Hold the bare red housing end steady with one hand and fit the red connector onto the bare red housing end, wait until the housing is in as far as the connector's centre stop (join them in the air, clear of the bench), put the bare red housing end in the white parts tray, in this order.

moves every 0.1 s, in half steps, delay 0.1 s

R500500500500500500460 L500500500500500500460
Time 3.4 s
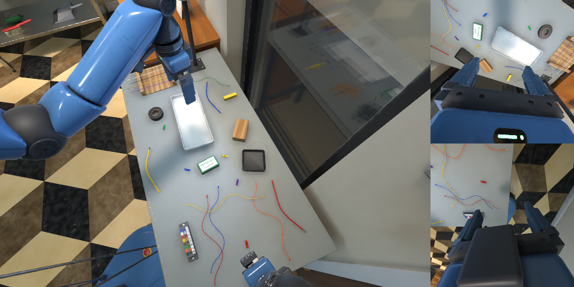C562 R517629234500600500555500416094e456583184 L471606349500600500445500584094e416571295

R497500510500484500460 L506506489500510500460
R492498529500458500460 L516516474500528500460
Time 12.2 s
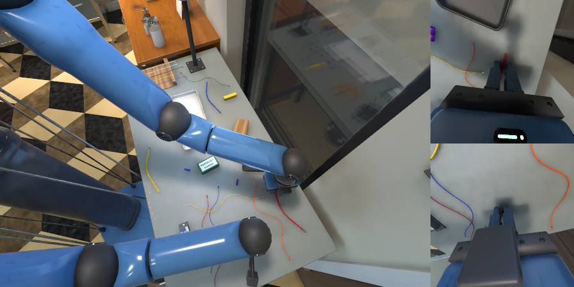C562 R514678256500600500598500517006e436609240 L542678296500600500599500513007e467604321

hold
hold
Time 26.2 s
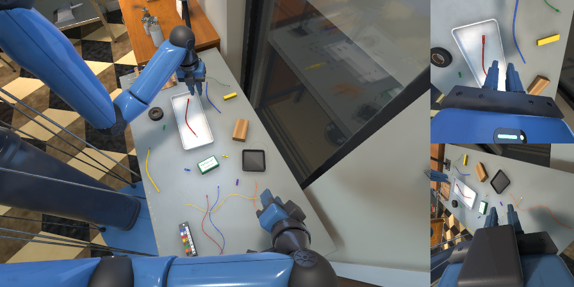C562 R528633280497574567576545454024e450600235 L473653387505600502600496491020e415620335

hold
hold
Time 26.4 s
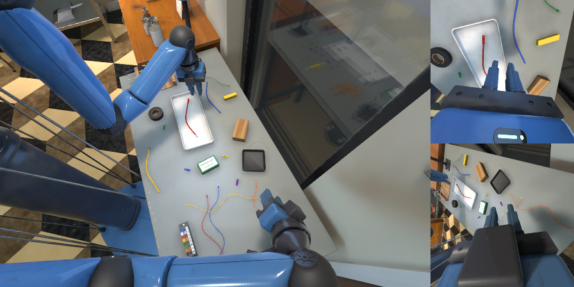C562 R528633280497574567576545454024e450600235 L473653387505600502600496491020e415620335

hold
hold
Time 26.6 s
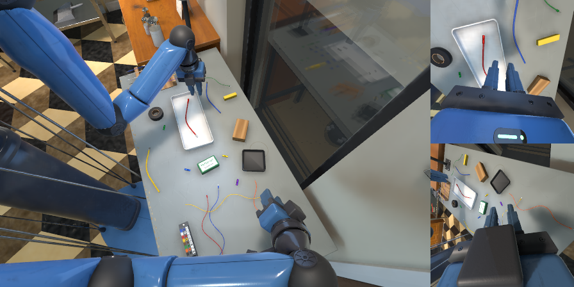C562 R528633280497574567576545454024e450600235 L473653387505600502600496491020e415620335

hold
hold
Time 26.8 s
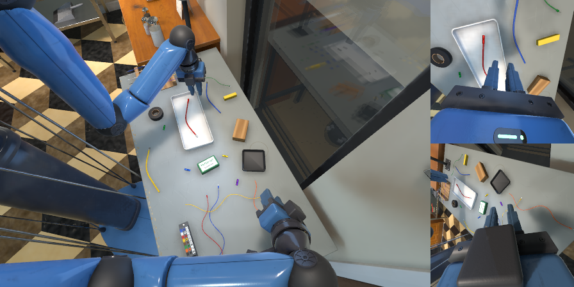C562 R528633280497574567576545454024e450600235 L473653387505600502600496491020e415620335

hold
hold
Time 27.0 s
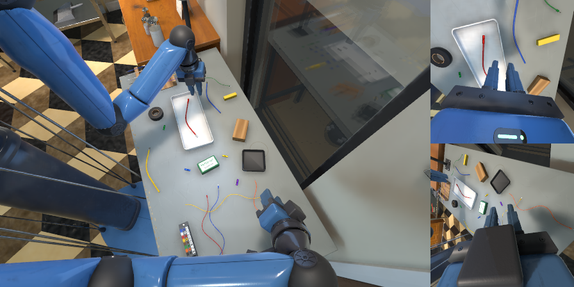C562 R528633280497574567576545454024e450600235 L473653387505600502600496491020e415620335

hold
hold
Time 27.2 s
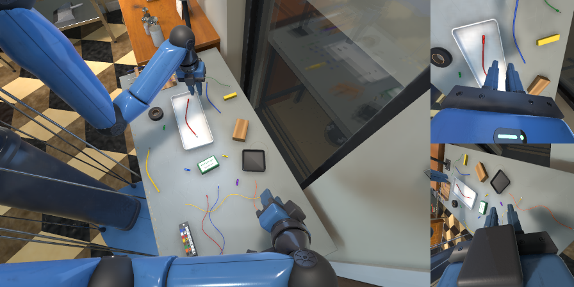C562 R528633280497574567576545454024e450600235 L473653387505600502600496491020e415620335

hold
hold
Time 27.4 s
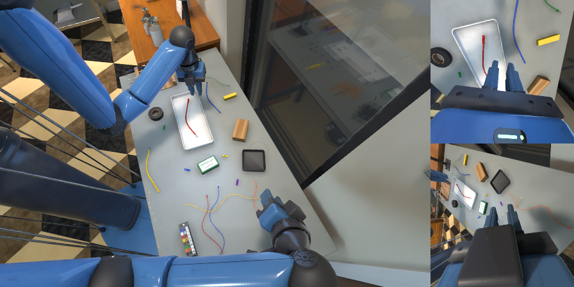C562 R528633280497574567576545454024e450600235 L473653387505600502600496491020e415620335

done
